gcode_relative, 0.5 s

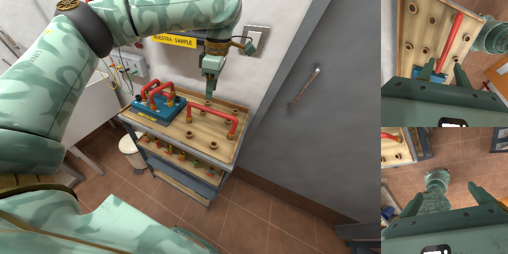R 320 -200 352, 0 0 -100, 0 -100 0, 110. L 536 128 204, 0 0 -100, -100 -6 0, 48. Camera 156 33 446, 61 28 -74, 42 -91 0

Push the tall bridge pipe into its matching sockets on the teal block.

T2 G91 G1 X-2.2 Y-10.5 Z-24.0 A0.2 B0.2 C-6.1 S47.8
